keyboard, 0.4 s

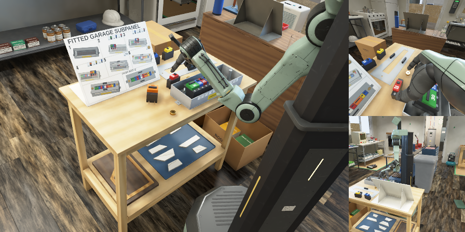R 99 665 1163, -37 87 34, 67 0 74, 57, tips 20 4 149, 19 108 150, 8 53 90, -13 48 79. Base. Camera 797, 7 64 76, 99 -10 0

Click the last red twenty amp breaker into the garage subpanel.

> a7 f21 w6 x9 thumb 1 8 0 index 0 -6 0
